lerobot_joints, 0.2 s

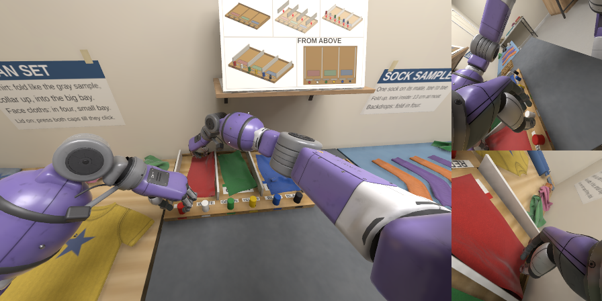R joints 99 28 -69 50 79 -53 -59, 721 -204 64, 32 -29 -90, 42 90 -14, 8, tips 15 35 125, 24 59 125, 6 58 125, -10 40 66. L joints 83 22 -49 109 81 -87 -45, 434 -38 153, 19 -8 -98, 37 93 0, 23, tips 15 -28 124, 23 -66 125, 6 -66 125, -10 -40 66. Torso joints 402. Base. Head -28 36. Camera 174 -41 497, 71 -38 -59, -47 -88 0
{"right_j1.pos": 99.4, "right_j2.pos": 28.1, "right_j3.pos": -68.6, "right_j4.pos": 50.0, "right_j5.pos": 78.7, "right_j6.pos": -52.7, "right_j7.pos": -58.7, "right_grip.pos": 8, "right_thumb_x.pos": 14.8, "right_thumb_y.pos": 35.4, "right_thumb_z.pos": 124.6, "right_index_x.pos": 24.0, "right_index_y.pos": 58.6, "right_index_z.pos": 125.4, "right_middle_x.pos": 6.4, "right_middle_y.pos": 58.2, "right_middle_z.pos": 125.2, "right_ring_x.pos": -10.1, "right_ring_y.pos": 40.5, "right_ring_z.pos": 65.7, "left_j1.pos": 82.9, "left_j2.pos": 21.9, "left_j3.pos": -48.6, "left_j4.pos": 108.6, "left_j5.pos": 80.7, "left_j6.pos": -87.3, "left_j7.pos": -44.8, "left_grip.pos": 24, "left_thumb_x.pos": 15.2, "left_thumb_y.pos": -27.5, "left_thumb_z.pos": 124.3, "left_index_x.pos": 23.4, "left_index_y.pos": -65.8, "left_index_z.pos": 125.4, "left_middle_x.pos": 6.5, "left_middle_y.pos": -65.7, "left_middle_z.pos": 125.4, "left_ring_x.pos": -9.6, "left_ring_y.pos": -40.0, "left_ring_z.pos": 65.9, "t1.pos": 401.6, "forward.pos": 0.0, "left.pos": 0.0, "turn_left.pos": 0.0, "pan.pos": -27.9, "tilt.pos": 36.1}

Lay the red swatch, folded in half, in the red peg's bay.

{"right_j1.pos": 98.6, "right_j2.pos": 27.0, "right_j3.pos": -68.6, "right_j4.pos": 47.9, "right_j5.pos": 78.5, "right_j6.pos": -51.9, "right_j7.pos": -59.7, "right_grip.pos": 10, "right_thumb_x.pos": 14.8, "right_thumb_y.pos": 34.7, "right_thumb_z.pos": 124.9, "right_index_x.pos": 24.1, "right_index_y.pos": 59.0, "right_index_z.pos": 125.5, "right_middle_x.pos": 6.4, "right_middle_y.pos": 58.7, "right_middle_z.pos": 125.4, "right_ring_x.pos": -10.1, "right_ring_y.pos": 40.9, "right_ring_z.pos": 65.4, "left_j1.pos": 81.4, "left_j2.pos": 25.2, "left_j3.pos": -47.2, "left_j4.pos": 112.8, "left_j5.pos": 82.9, "left_j6.pos": -88.5, "left_j7.pos": -43.2, "left_grip.pos": 24, "left_thumb_x.pos": 15.3, "left_thumb_y.pos": -27.5, "left_thumb_z.pos": 123.9, "left_index_x.pos": 24.0, "left_index_y.pos": -66.2, "left_index_z.pos": 125.8, "left_middle_x.pos": 6.5, "left_middle_y.pos": -65.7, "left_middle_z.pos": 125.5, "left_ring_x.pos": -9.6, "left_ring_y.pos": -40.0, "left_ring_z.pos": 65.9, "t1.pos": 401.6, "forward.pos": -0.2, "left.pos": -0.2, "turn_left.pos": 0.0, "pan.pos": -27.9, "tilt.pos": 36.0}
